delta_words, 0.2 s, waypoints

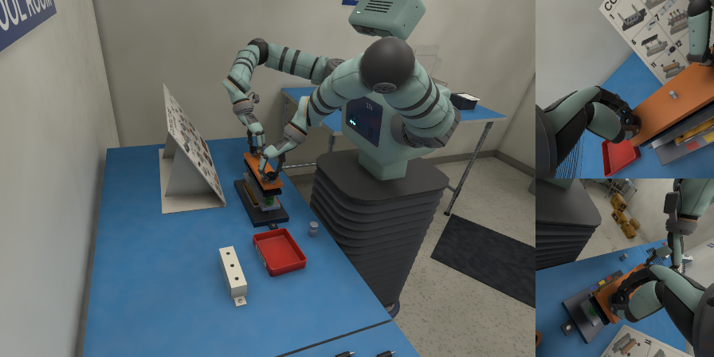R -8 467 914, -1 100 1, 59 1 -81, 21, tips 13 23 104, 20 57 105, 5 58 105. L 46 467 763, 1 100 -1, 88 -1 48, 20, tips 14 -23 104, 20 -56 105, 5 -57 105. Base. Camera 619, 4 53 85, 100 -7 0

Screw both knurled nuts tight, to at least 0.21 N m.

R left 1 cw 28 close 15t502523492i498490497m499487495 L near 1 cw 28 close 15t501488496i500507498m501507497 B500500501
